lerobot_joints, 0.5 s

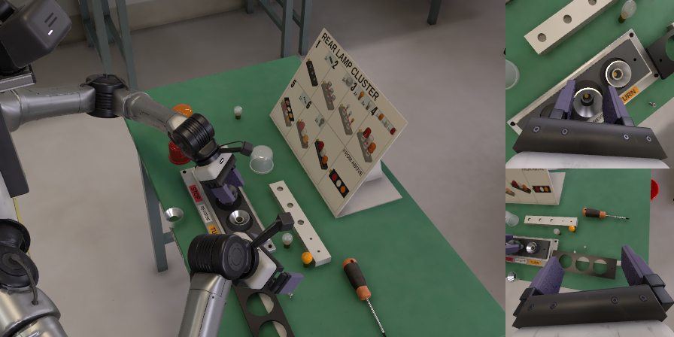R joints 50 69 -35 129 -119 75 38, 499 -327 1056, 70 16 -70, 23 -97 0, 94. L joints 63 27 -70 103 -125 72 23, 556 18 895, 36 -39 -85, -74 -68 0, 46. Torso joints 278. Base. Camera 169 -932 1979, 30 65 -70, 91 -41 1
{"right_j1.pos": 49.6, "right_j2.pos": 69.4, "right_j3.pos": -34.8, "right_j4.pos": 128.9, "right_j5.pos": -118.5, "right_j6.pos": 74.8, "right_j7.pos": 38.4, "right_grip.pos": 100, "left_j1.pos": 62.8, "left_j2.pos": 26.7, "left_j3.pos": -69.6, "left_j4.pos": 103.0, "left_j5.pos": -124.5, "left_j6.pos": 72.2, "left_j7.pos": 22.8, "left_grip.pos": 49, "t1.pos": 277.7, "forward.pos": 0.0, "left.pos": 0.0, "turn_left.pos": 0.0}

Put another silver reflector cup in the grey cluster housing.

{"right_j1.pos": 49.6, "right_j2.pos": 69.4, "right_j3.pos": -34.8, "right_j4.pos": 128.9, "right_j5.pos": -118.5, "right_j6.pos": 74.8, "right_j7.pos": 38.4, "right_grip.pos": 100, "left_j1.pos": 61.8, "left_j2.pos": 26.3, "left_j3.pos": -70.1, "left_j4.pos": 101.9, "left_j5.pos": -125.4, "left_j6.pos": 71.0, "left_j7.pos": 22.3, "left_grip.pos": 41, "t1.pos": 277.7, "forward.pos": 0.0, "left.pos": 0.0, "turn_left.pos": 0.0}
